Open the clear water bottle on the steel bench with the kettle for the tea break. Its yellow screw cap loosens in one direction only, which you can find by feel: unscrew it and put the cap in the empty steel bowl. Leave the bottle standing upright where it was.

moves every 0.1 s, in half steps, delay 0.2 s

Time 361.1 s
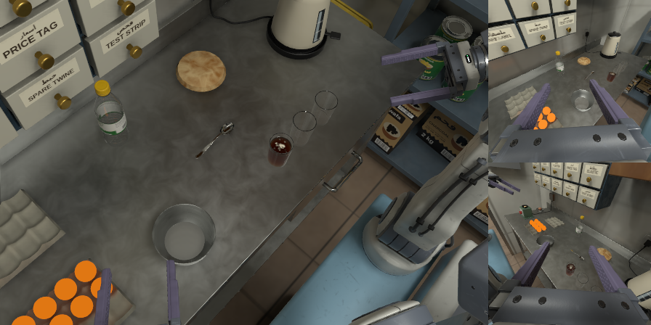C561 R580665385406534497495497600080e600615332 L476670299489540591599495514080e547616263

hold
R500500500496502499500 L496506509
R500500500490504501500 L488516526500502500500
R500500500481506500500 L478532548499504502500
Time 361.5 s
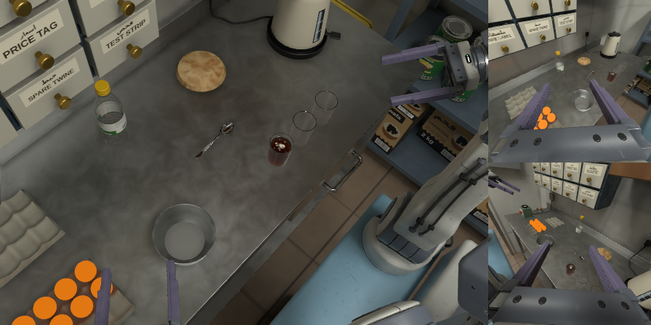C561 R580665385406534497496498600080e600615332 L476671299489540591599496514080e547616263

R500500500477508499500 L470546569499506502500
R500500500472510499500 L460556586499508502500
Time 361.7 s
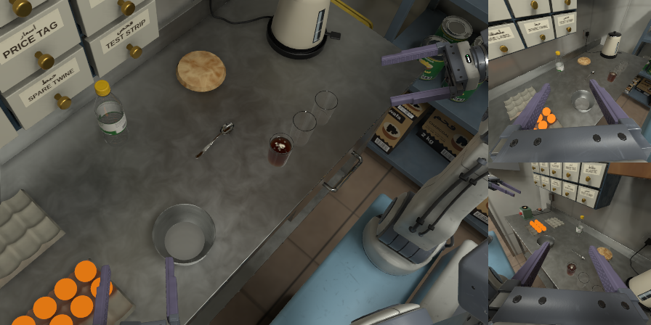C561 R580665385406534497497501600080e600615332 L474672302490540591599496513080e545616262

R500500500472510499500 L457564599499508502500
R500500500469512499500 L453568608499508502500
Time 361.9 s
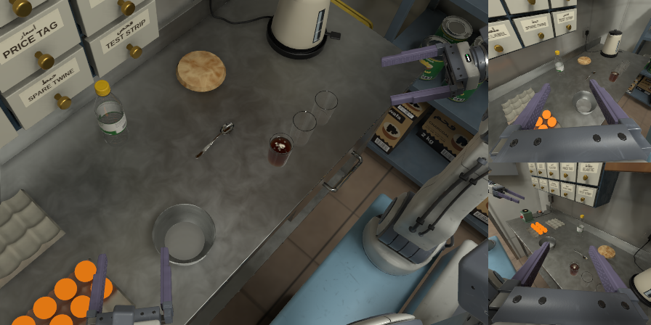C561 R580665385406534497500509600080e600615332 L471677308492540591599496511080e540615259

R500500500469512499500 L454570611498506503500
R500500500469512499500 L453572613498506503500
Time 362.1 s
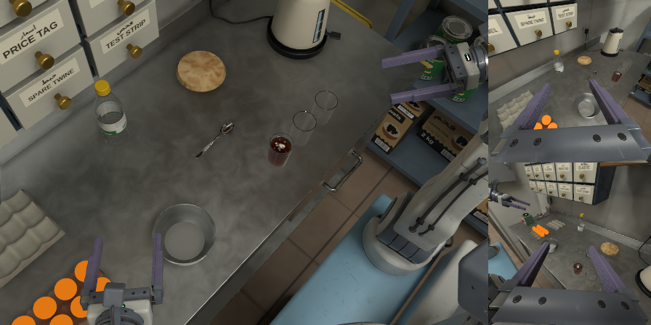C561 R580665385406534497503517599080e600615332 L468682317494540591600497508080e532615258

R500498500469510499500 L453572613498506503500
R500498500469510499500 L452572614499506502500
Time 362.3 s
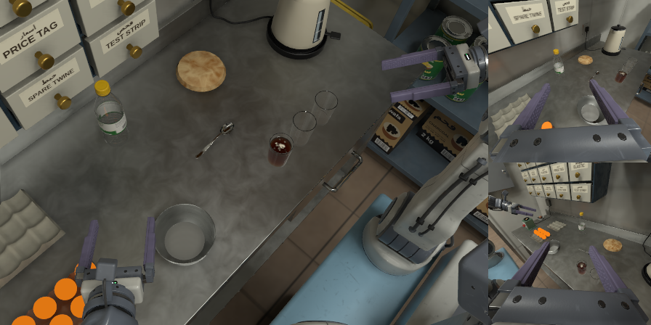C561 R580665385406534497506525596080e600615332 L464688326496541591600497506080e523616260

R500500500471510500500 L452572614499504502500
R500500500472510499500 L452570614499504502500
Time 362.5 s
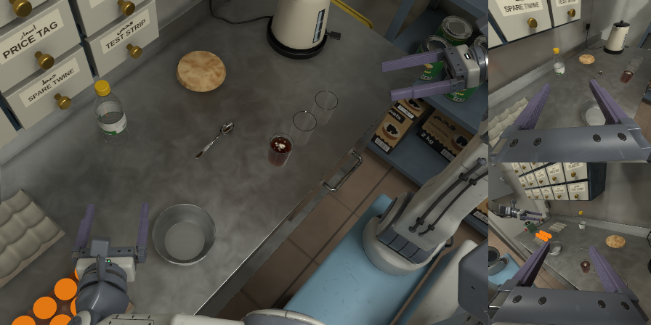C561 R580665385406534497509534594080e600615332 L460693335497541591600498504080e514617264

R500500500472510499500 L453570615501504503500
R500500500471510498500 L453570615501504503500
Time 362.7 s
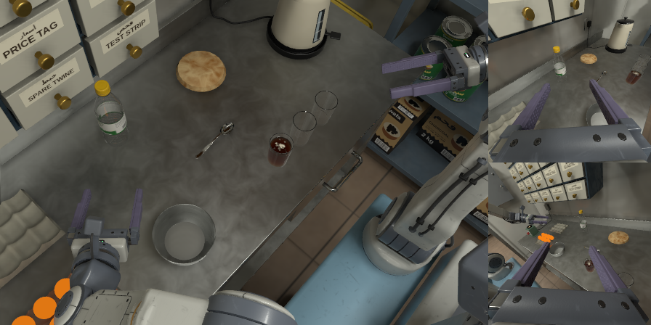C561 R580665385406534497513543589080e600615332 L455701347499542591600498502080e506620269

R500500500469512499500 L453570615
R500500500469512499500 L453568615499502502500
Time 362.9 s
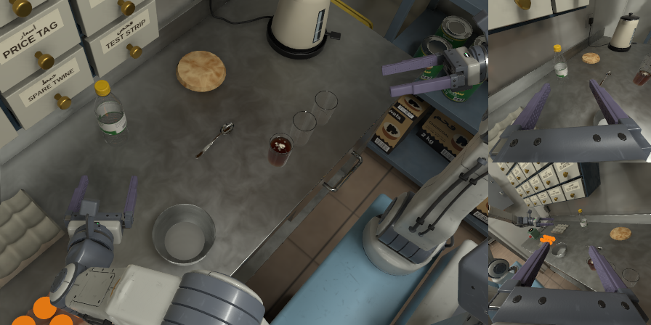C561 R580665385406534497515548586080e600615332 L452705354500542591600499501080e498625275

R500500500469512499500 L455568616499502502500
R500500500472510499500 L458564611
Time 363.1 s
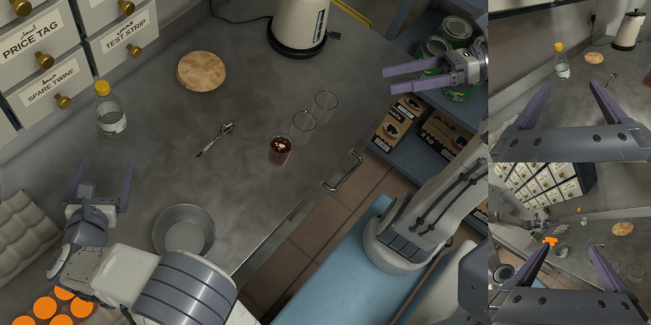C561 R580665385406534497519557580080e600615332 L448712365501542591600499500080e492630281

R500500500477508499500 L465558601501502503500
R500500500484506499500 L473546585
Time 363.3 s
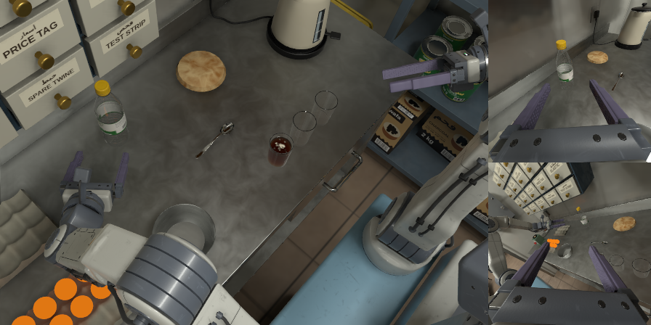C561 R580665385406534497521562576080e600615332 L445716372501543591600499499080e487636288

L482534567
L489522546
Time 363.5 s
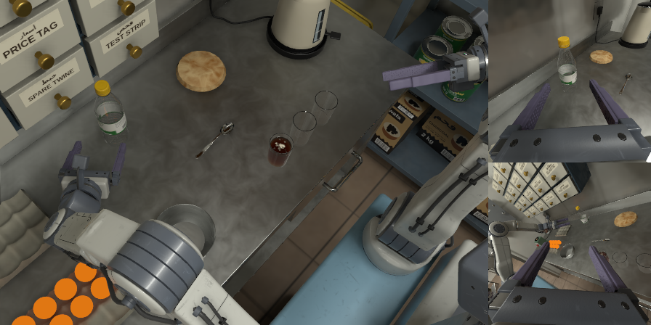C561 R580665385406535497522566572080e600615332 L443720380502542591600500498080e484641293

hold
hold
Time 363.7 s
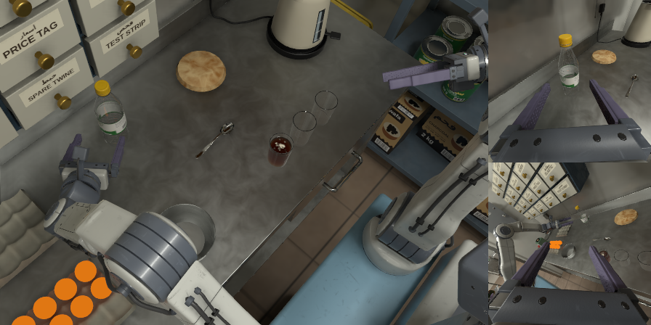C561 R580665385406535497523567571080e600615332 L442723385501542591600500498080e483644296

hold
hold
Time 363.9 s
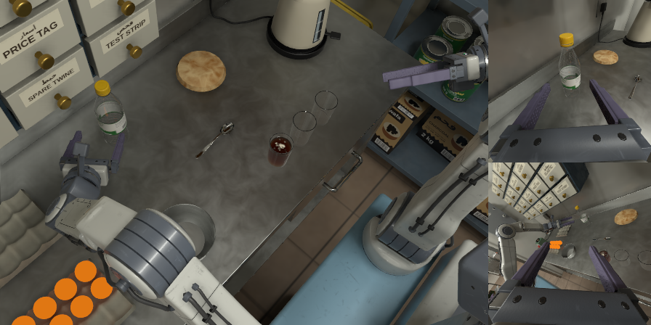C561 R580665385406535497523567571080e600615332 L441723386501542591600500499080e483645296

L501508517
L502518537
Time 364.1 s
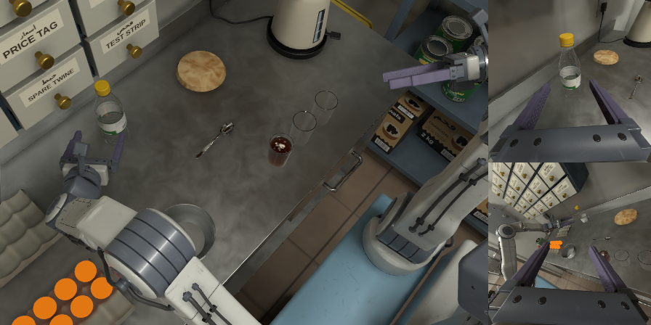C561 R580665385406535497523567571080e600615332 L441723386501542591600500499080e483645297

L502530563
L501538582
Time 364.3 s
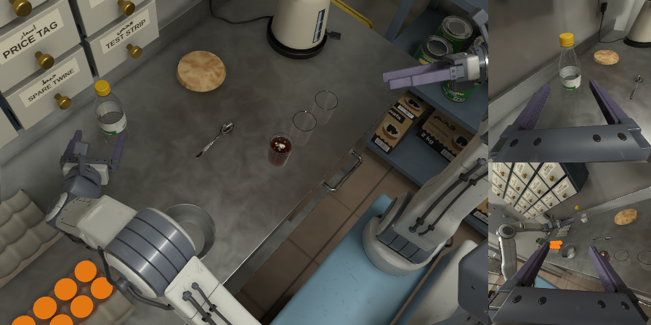C561 R580665385406535497523567571080e600615332 L441724388501542591600500499080e482646298

L502542592
L503544595
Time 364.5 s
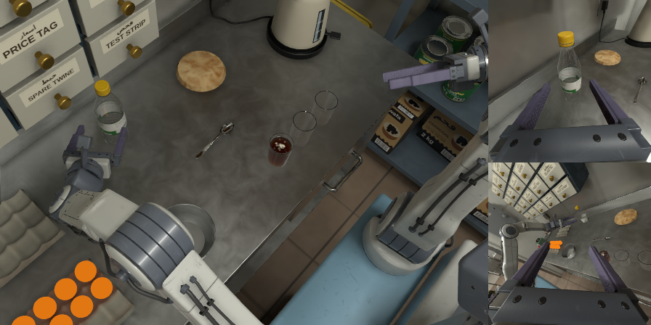C561 R580665385406535497523567571080e600615332 L442727394501542591600500498080e482650302

L501540587
L501534575
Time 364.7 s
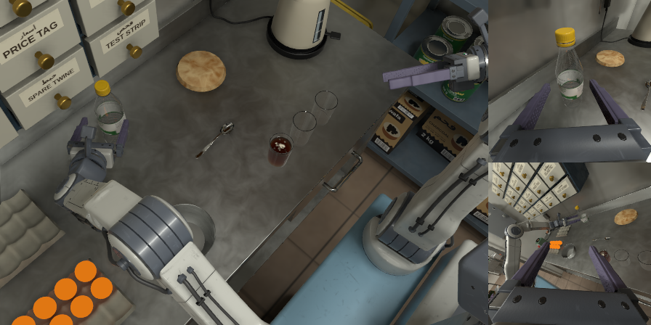C561 R580665385406535497523567571080e600615332 L442731402501542591600500498080e481655307

L502526556
L501518539
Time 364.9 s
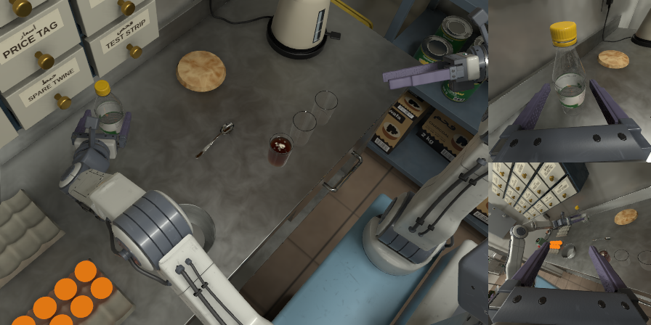C561 R580665385406535497523567571080e600615332 L442734409501542591600500498080e481660311

L499510523
L500504512
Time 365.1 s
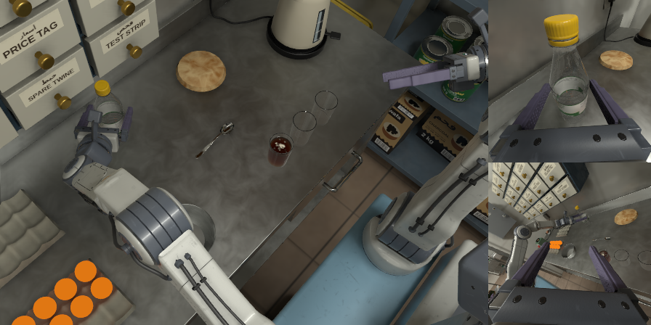C561 R580665385406535497523567571080e600615332 L442736412501542591600500499080e481664313

hold
L500500500498500499460
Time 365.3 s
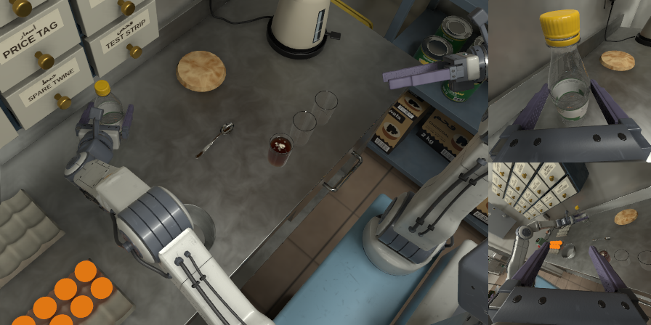C561 R580665385406535497523567571080e600615332 L442736414501542591600500499080e481665313

L500500500498500499460
L500500500500500500460
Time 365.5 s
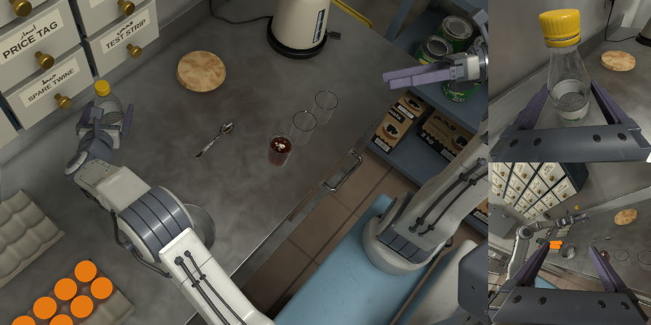C561 R580665385406535497523567571080e600615332 L442736414501542591600500498061e481665314

L500500500500500500490
L500500500500500500490
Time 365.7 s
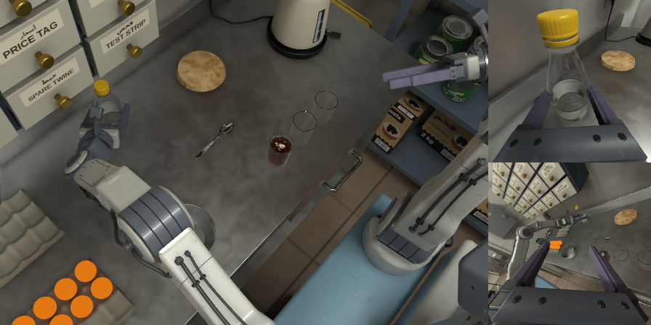C561 R580665385406535497523567571080e600615332 L442736414501543590600500498061e481665314

L500500500500500500490
hold
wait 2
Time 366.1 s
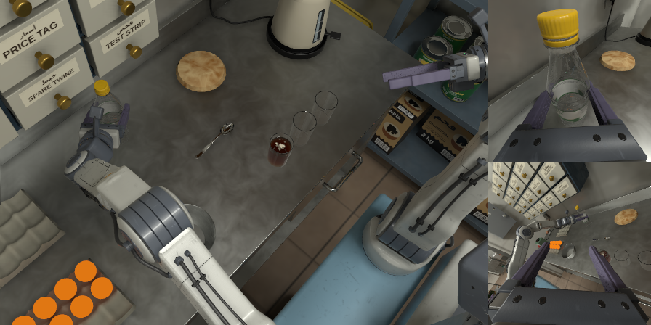C561 R580665385406535497523567571080e600615332 L442736414501543590600500498061e481665314

hold
R483502496502496494500 L502490497
R463504495506490487500 L508478495
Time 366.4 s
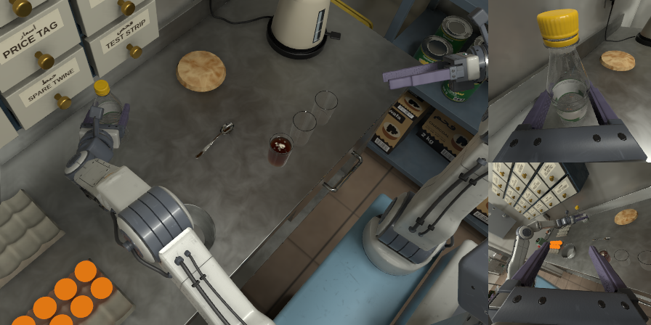C561 R580665385406535497523567571080e600615332 L442736414501543591600500498061e481665314

R438508493511484476500 L520462487
R422510492515480469500 L539456477500502500500
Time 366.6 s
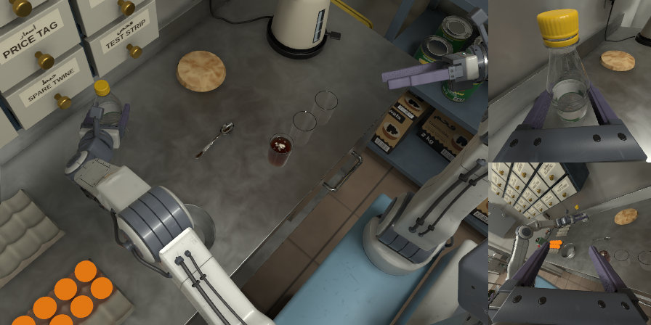C561 R578665385407537496523566572080e599615331 L442735413501542591600500499061e482664313

R412512495516478465500 L558456466500504500500
R408512498517478463500 L573462457500506500500
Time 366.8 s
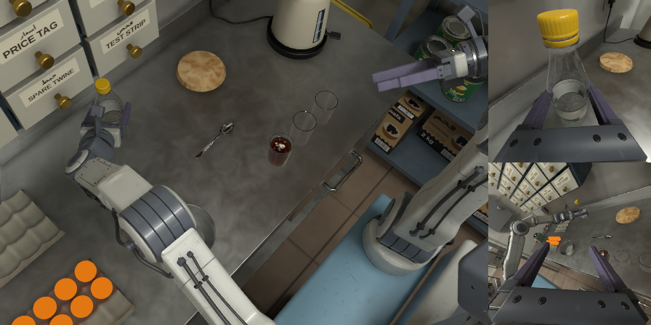C561 R572666384411545492524561575080e597615327 L445732412501542591600500499061e483659312

R406510501519478464500 L581470453500508500500
R405510500519478464495 L588478450500510500500
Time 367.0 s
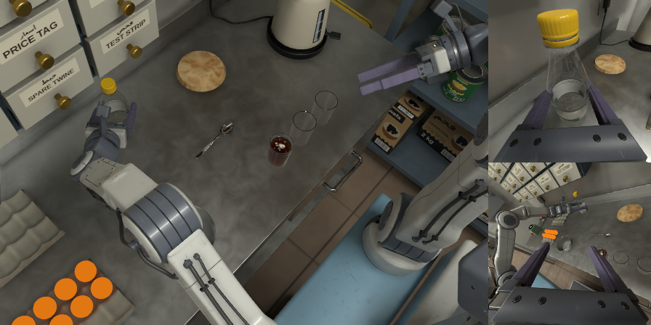C561 R563667384418556488525554580080e595615324 L452728408503542591600500497061e486654310

R403510502519478464500 L589486448498512499500
R403512502519478464496 L590490449498512499500
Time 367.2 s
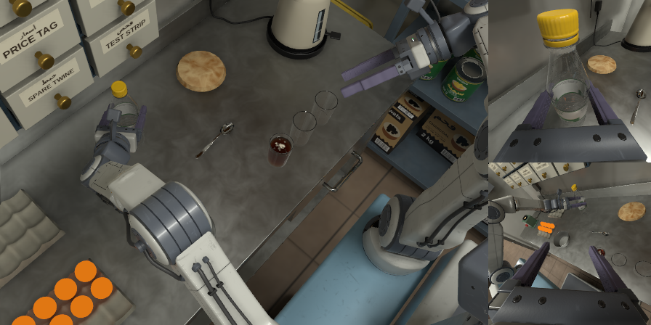C561 R557668384424563486525549584075e595615321 L457726405504542591600500495061e489648308

R401514502519478464500 L590494449500514500500
R400514499519478464496 L592498447500516500500
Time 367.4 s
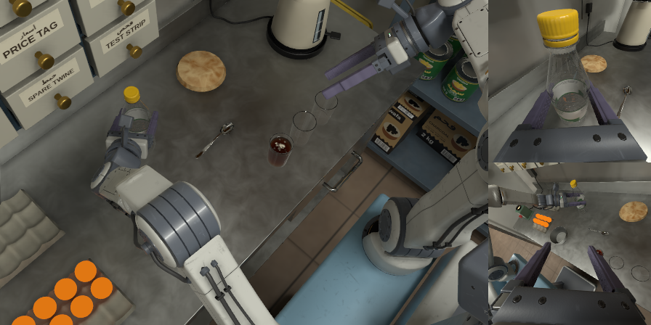C561 R547669384434573485524540588071e596615321 L466725400508543590600500491061e492644306

R398516498519478464500 L592502448500516500500
R399518494519478464496 L592502447501518498500
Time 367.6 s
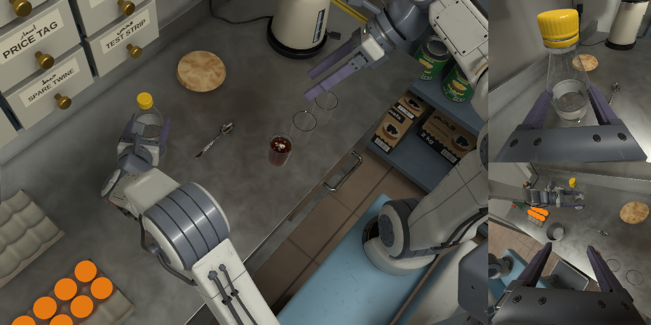C561 R541670384440579484522535591067e597615323 L471725396511543590599500488061e495641304

R398522491519478464500 L592504447501520498500
R398526488517478466496 L590504449498520499500
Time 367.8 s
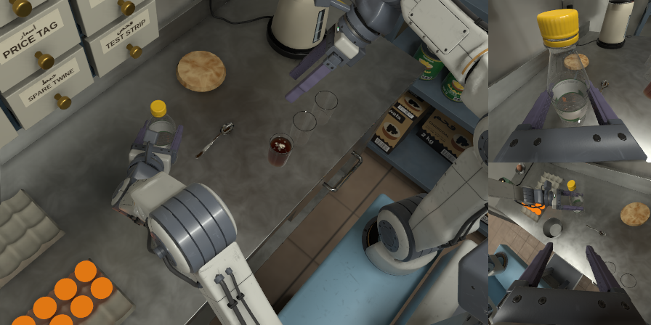C561 R533672384450585485520528594063e596615327 L479725392515542589599500484061e497638303

R397530483517478466500 L584504452498520499500
R397534478517478466496 L575502458500518500500
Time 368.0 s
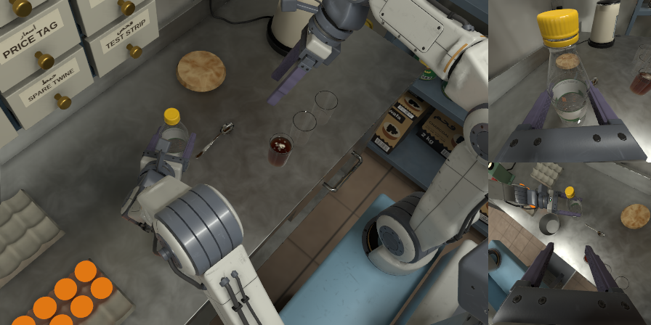C561 R523674382463592487515520597059e592615332 L488726387521542588597500477061e498636302

R399540472519478464500 L561502466500516500500
R403544470519478464497 L545500475500512500500
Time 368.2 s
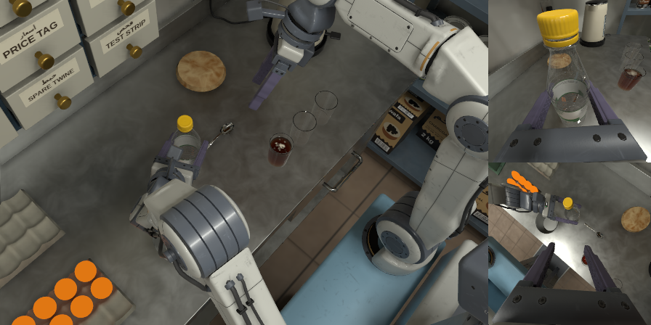C561 R516676381470595488512516598055e587616336 L493726384524543587596500473061e500635301

R412548466516478468500 L527498484500508500500
R422550466514480471500 L513500492
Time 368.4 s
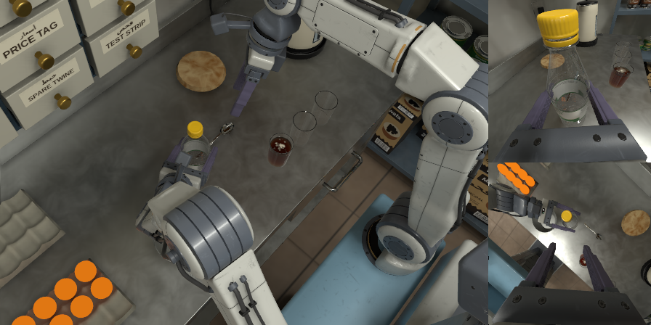C561 R508680379481598492507510599052e579618340 L497726382528542586595500469061e501634300

R440550471512484474500
R459546478510488480500
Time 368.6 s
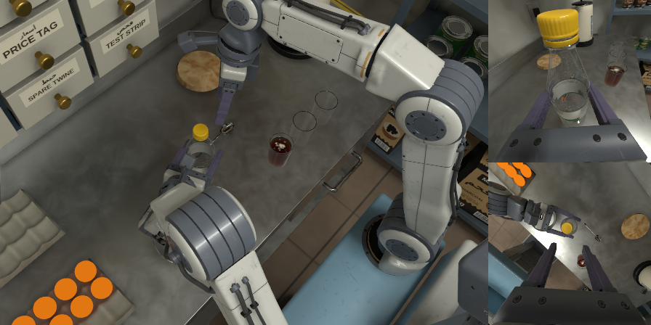C561 R501684376490599495502505600052e571620342 L499726381529542586595500468061e501634300

R477532487508492488500
hold
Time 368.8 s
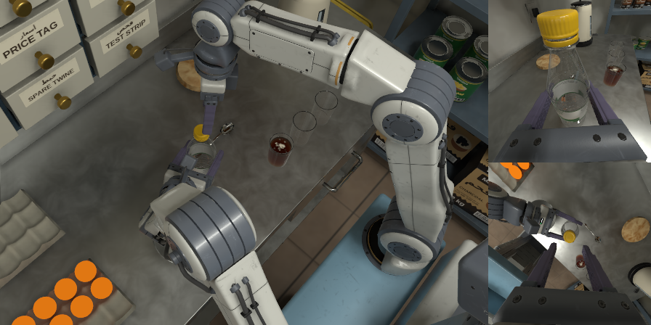C561 R497688374497600498498502600052e565623342 L499726381529542586595500468061e501634300

R496506499501498498500
R498502499
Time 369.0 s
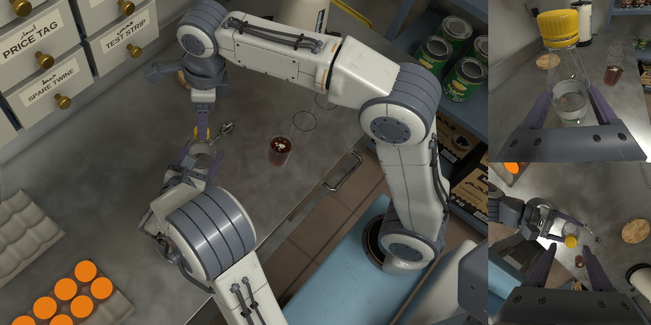C561 R496690373500600500496500600052e563624342 L499726381529542586595500468061e501634300

hold
hold
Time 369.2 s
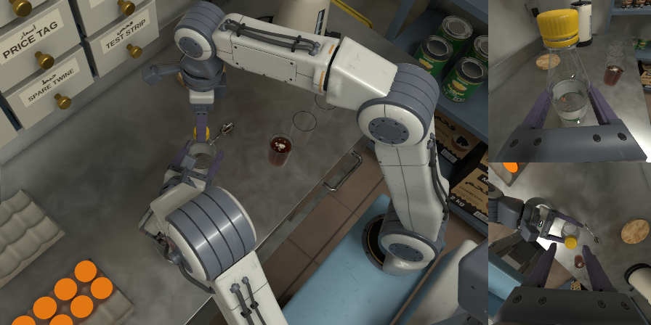C561 R496690373500600500496500600052e562624342 L499726381529543586595500468061e501634300

R502512501
R502524504
R501536506
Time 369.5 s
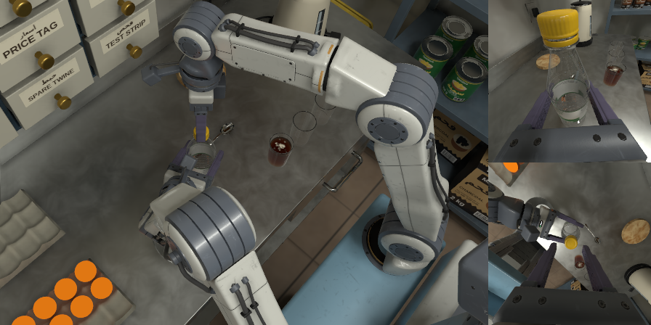C561 R496690373500600500496500600052e562624342 L499726381529543586595500468061e501634300

R501540506
R501536503
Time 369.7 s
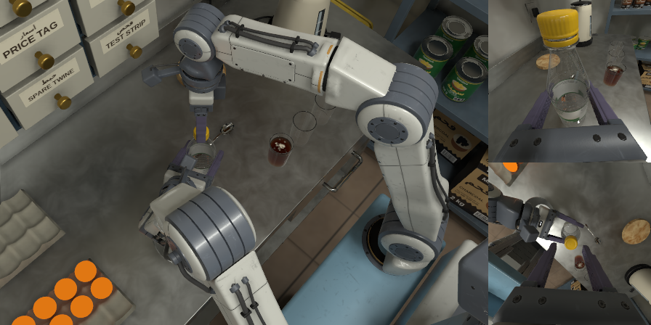C561 R496692374500600500496500600052e562624342 L499726381529543586595500468061e501634300

R502528501
R500516500
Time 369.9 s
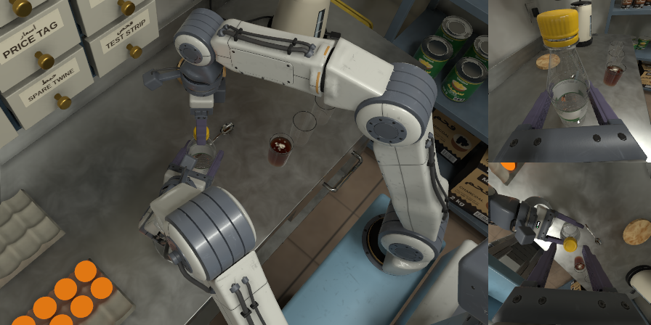C561 R496696374500600500496500600052e562624343 L499726381529543586595500468061e501634300

R500508500
hold
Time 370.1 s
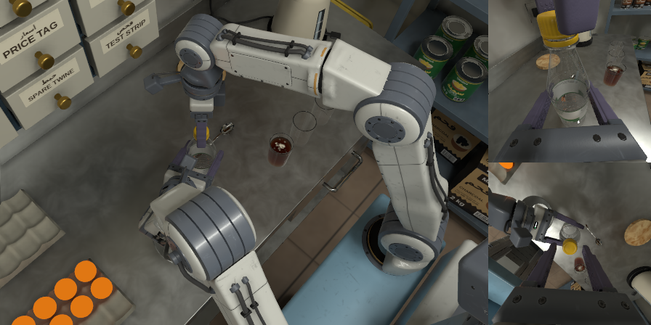C561 R496698374500600500496500600052e562624343 L499726381529543586595500468061e501634300

R500500500500500500460
R500500500500500500460
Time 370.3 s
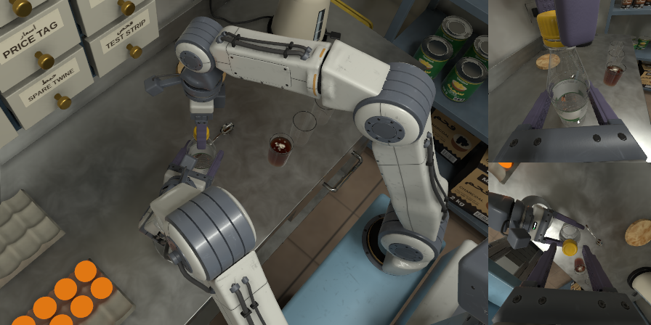C561 R496699374500600500496500600052e562624343 L499726381529543586595500468061e501634300

R500500500500500500460
R500500500500500500490
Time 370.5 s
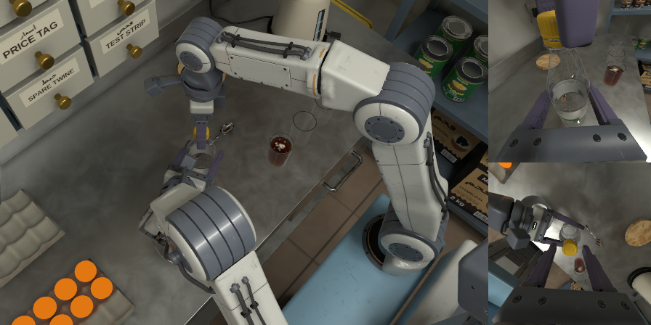C561 R496699374500600500496500600032e562624343 L499726381529542586595500468061e501634300

R500500500500500500490
R500500500500500500490
